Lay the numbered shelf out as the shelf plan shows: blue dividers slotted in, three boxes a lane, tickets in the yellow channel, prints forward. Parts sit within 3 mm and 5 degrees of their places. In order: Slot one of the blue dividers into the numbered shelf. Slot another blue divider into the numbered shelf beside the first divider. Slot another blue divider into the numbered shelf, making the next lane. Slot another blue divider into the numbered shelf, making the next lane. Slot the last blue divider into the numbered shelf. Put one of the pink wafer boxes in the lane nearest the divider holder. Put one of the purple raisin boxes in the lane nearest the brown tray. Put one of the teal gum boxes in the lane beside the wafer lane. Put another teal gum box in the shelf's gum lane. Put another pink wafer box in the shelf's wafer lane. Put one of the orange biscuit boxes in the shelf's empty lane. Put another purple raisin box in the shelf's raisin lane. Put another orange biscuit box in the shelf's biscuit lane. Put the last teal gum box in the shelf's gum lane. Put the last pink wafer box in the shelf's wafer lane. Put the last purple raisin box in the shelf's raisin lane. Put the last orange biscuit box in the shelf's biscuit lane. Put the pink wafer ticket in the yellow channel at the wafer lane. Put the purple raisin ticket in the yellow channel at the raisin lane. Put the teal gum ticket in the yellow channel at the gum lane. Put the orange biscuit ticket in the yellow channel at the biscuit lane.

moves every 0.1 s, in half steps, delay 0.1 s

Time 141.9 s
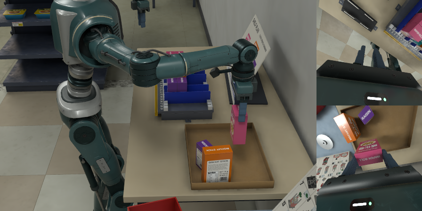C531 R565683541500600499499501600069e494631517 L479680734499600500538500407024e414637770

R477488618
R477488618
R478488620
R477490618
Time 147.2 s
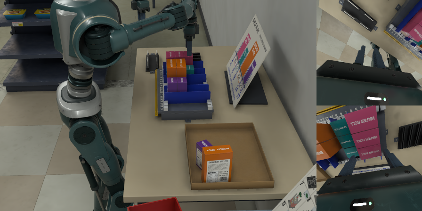C531 R535694698500600500499500600082e517629625 L479680735499600500538500407024e414637770

R504474396498490501500e541454394
R506500375498490501500e540468378
R505510373498490501500
R503514374498490501500
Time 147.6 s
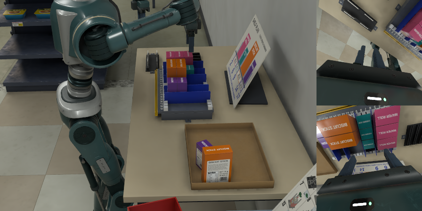C531 R535686678501600500493500600082e525620604 L479680734499600500537500407024e414637770

R503516374498490501500
R504516371498488501500
R505516373498488501500
R503514374498490501500
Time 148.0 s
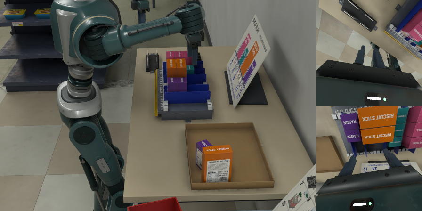C531 R536689650501600500485500599082e527619577 L479680735499600500538500407024e414637770

R503514374498490501500
R503514374498490501500e461510386
R505514373498490501500e450512389
R506514375498490501500e441518390
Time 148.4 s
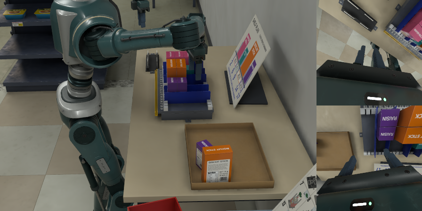C531 R537691623500600500477500597082e521621551 L479680735499600500538500407024e414637770

R505514376498490501500e435522402
R505514376500490500500
R506514377500488500500
R505514376498488501500
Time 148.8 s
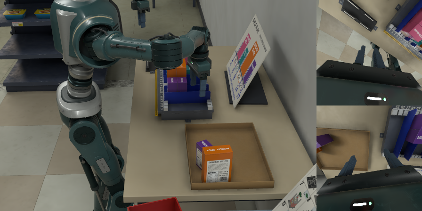C531 R538694595500600500470500595082e506626528 L479680735499600500538500407024e414637770

R506512377498490501500
R506512377497490499500
R506512377497490499500
R506512377500490500500
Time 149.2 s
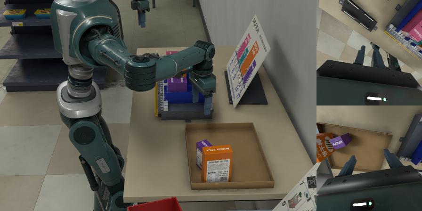C531 R539697568500600500461500592082e488635513 L479680735499600500538500407024e414637770

R505512387500492500500
R503510413497494499500
R504506442497494499500
R502502472
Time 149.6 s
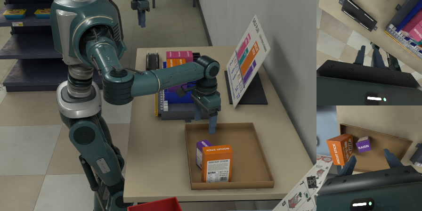C531 R539700544500600500456500590082e474640508 L479680734499600500538500407024e414637770

hold
hold
hold
hold
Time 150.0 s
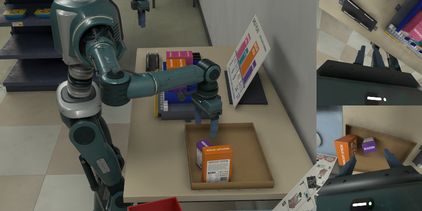C531 R539700540500600499454501589082e472641508 L479680735499600500538500407024e414637770

R502514499502502499484
R502530499
R500548500502502499500
R500560500
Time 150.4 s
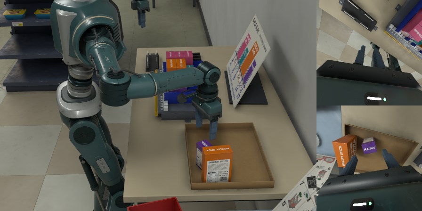C531 R540703540500600500455500589069e472641508 L479680735499600500538500407024e414637770

R500556500
R500546500
R500536500
R500526500
